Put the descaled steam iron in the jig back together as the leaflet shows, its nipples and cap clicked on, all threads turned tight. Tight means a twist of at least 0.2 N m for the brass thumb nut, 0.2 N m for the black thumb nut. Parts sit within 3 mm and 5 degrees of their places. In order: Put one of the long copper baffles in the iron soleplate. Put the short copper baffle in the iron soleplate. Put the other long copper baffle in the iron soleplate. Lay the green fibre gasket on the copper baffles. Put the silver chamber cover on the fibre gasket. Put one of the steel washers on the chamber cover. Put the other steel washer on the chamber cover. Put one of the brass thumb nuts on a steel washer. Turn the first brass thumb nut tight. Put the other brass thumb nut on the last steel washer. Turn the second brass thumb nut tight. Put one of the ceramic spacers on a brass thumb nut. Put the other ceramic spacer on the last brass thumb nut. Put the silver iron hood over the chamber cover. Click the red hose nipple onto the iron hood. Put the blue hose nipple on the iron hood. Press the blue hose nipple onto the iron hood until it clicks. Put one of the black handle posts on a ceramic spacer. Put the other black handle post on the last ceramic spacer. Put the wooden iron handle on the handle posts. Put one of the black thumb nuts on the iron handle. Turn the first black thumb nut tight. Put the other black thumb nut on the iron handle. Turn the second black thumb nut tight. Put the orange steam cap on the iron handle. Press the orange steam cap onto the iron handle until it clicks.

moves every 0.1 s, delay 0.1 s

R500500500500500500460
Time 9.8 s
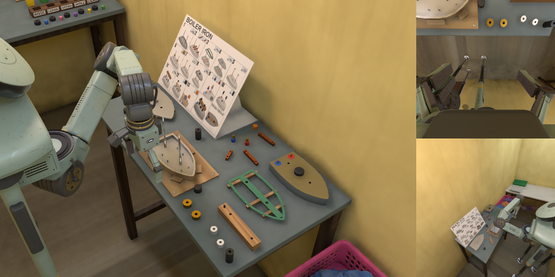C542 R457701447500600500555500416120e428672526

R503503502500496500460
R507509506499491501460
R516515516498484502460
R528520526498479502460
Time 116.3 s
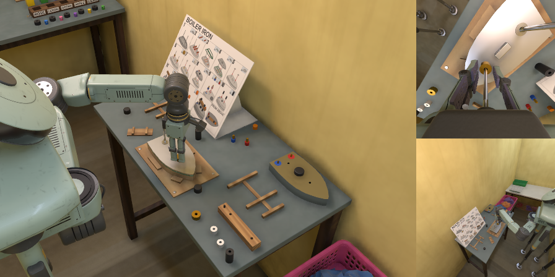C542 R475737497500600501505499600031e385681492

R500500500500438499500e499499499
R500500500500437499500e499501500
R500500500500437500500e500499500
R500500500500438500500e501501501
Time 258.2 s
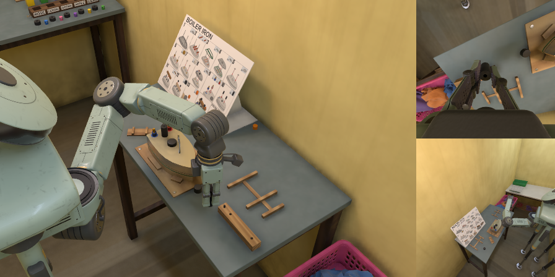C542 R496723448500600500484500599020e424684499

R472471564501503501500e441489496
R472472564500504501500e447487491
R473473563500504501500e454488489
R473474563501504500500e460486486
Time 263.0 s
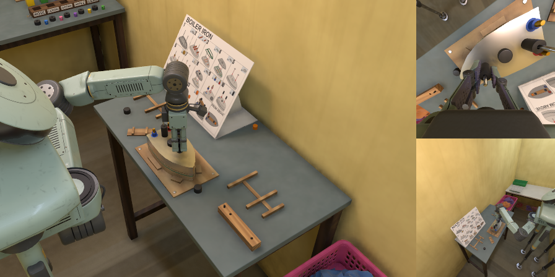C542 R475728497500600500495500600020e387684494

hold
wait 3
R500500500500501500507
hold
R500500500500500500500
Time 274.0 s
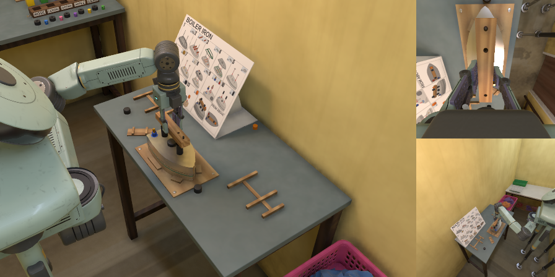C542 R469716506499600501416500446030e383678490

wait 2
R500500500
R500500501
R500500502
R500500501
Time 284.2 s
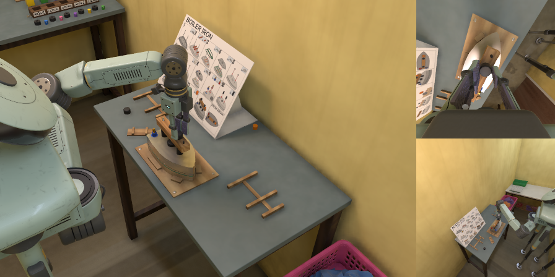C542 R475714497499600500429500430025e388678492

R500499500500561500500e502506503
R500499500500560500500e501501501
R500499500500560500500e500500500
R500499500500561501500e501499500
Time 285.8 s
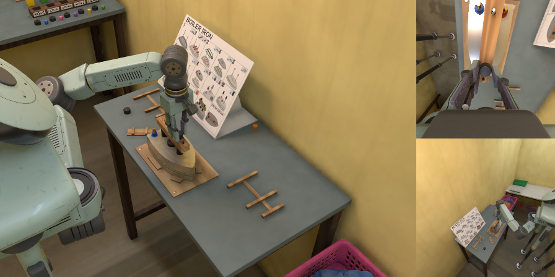C542 R475714497500600501584500555025e389680493

R499499499499561501500e501499500
R499499499500561501500e500497499
R499499499500560501500e501499500
R500499499500560501500e501500500
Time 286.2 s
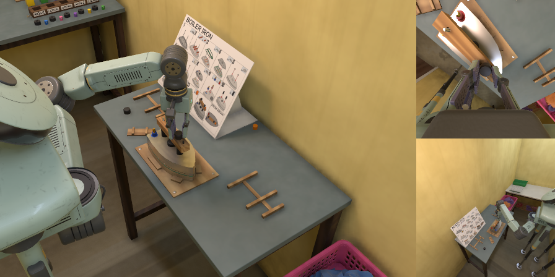C542 R475714497500600501596500472025e389680493

R500499500500561501500e503503502
R499499500500560501500e502503502
R499499500500557501500e504509505
R500499499500536501500
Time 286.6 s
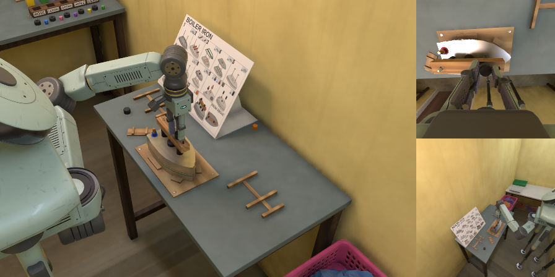C542 R475714497500600500542500409025e389681494

hold
R500499499500502500500
hold
R500499500500500500510
R500499500500500500505
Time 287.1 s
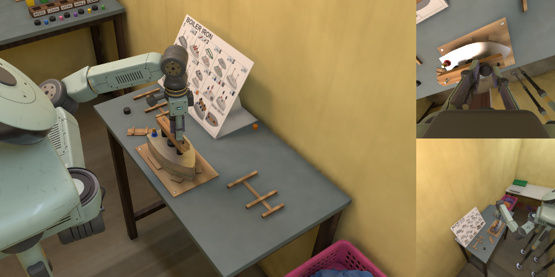C542 R475714497500600500521500402025e390684495

hold
hold
R499500500500496500500
R500500500500476500500
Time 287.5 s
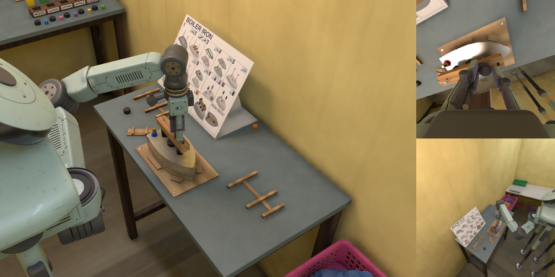C542 R475714497500600500520500402031e390684495

R500499500501455500500e494478489
R500499500501444500500
R500499500500442499500e495482490
R500500500500442499500e497491495
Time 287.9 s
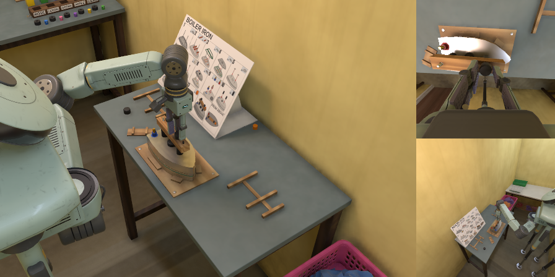C542 R475714497499600501567501425031e388677492

R500500501500443499500e500499500
R501500500500442500500e501499500
R501500500500441500500e500500500
R500500500500442500500e500500500
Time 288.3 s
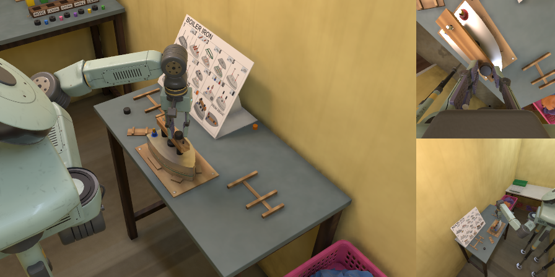C542 R475714497499600500600501509031e388674490

R500499500501442499500e499497498
R500500500501442499500e499501500
R500500500500441500500e500504502
R500500500500441500500e500502501
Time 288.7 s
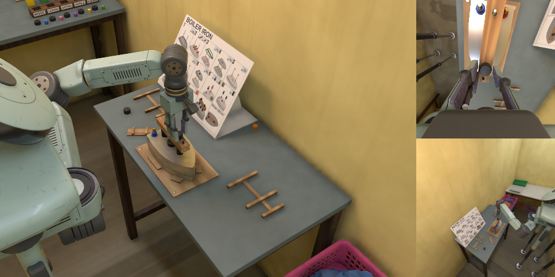C542 R475714497500600501560500580031e388675491

R500500500500442500500e500502501
R499500500500442500500e499499499
R500500500500442499500e499500500
R500500500501442500500e499500500
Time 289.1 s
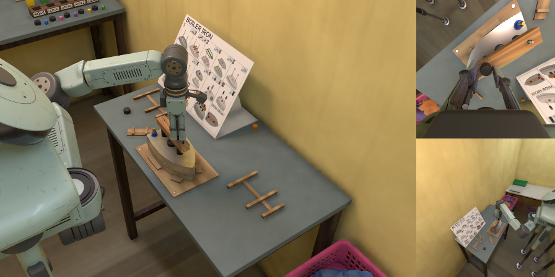C542 R475714497499600500483500599031e388675490

R500500500501440500500e499498499
R500500500500441500500e500500500
R500500500500442499500e499499499
R500500500500442499500e499501500
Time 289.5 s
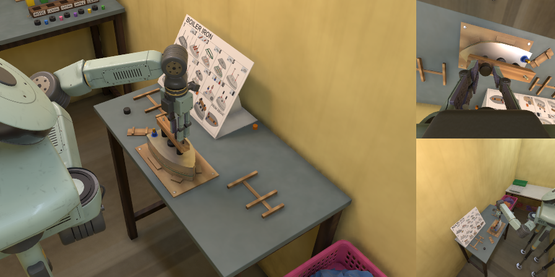C542 R475714497499600501421499561031e388674490

R500500500500441500500e500500500
R500500500500442500500e501501501
R500500500500442500500e501502501
R500500500500441500500e500503501
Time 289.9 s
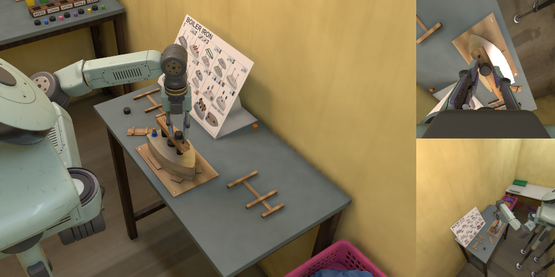C542 R475714497500600500401500484031e388674490

R500500500500442500500e500498499
R500500500501442500500e499497499
R500500499501446500500e499495498
R500500499500464500500
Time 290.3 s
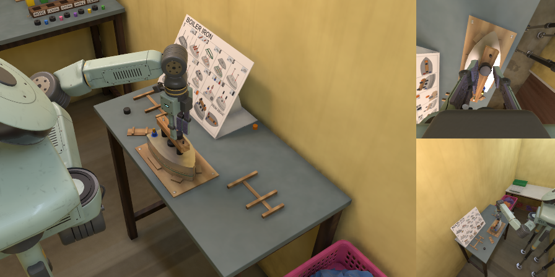C542 R475714497499600501445500417031e388674490

R500500500500485500500
hold
hold
R500500500500500500492
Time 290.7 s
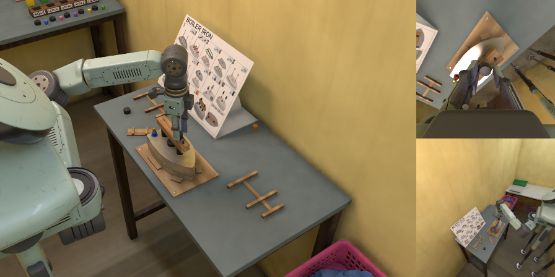C542 R475714497499600501474501403031e387673490

hold
hold
hold
hold
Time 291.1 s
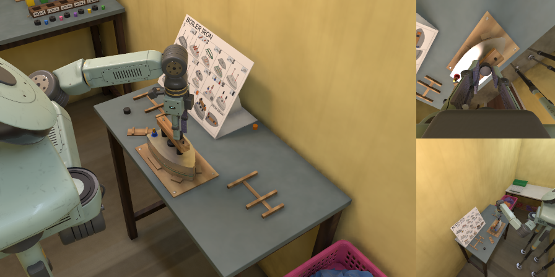C542 R475714497499600501475501403026e387673489

R500500500499500500496
R500500500499504500500
R500500500500523500500
R500500499500545500500
R500500500500557500500
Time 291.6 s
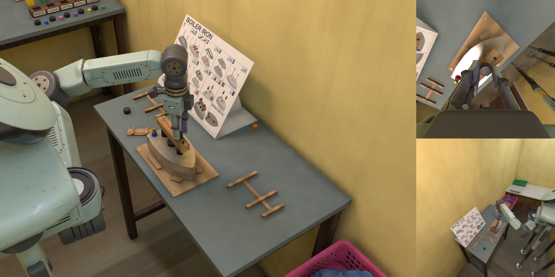C542 R475714497499600501463500407025e388674490

R500500500499558500500e503514507
R500500500499559500500e501505502
R500500500500558501500e500501500
R500500500500559501500e500498499
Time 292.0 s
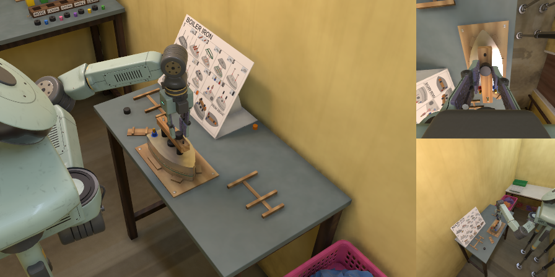C542 R475714497500600501404500473025e389680493

R500500500500558501500e500500500
R500500500499559501500e500499500
R500500500499558501500e500497499
R500500500500558501500e500500500
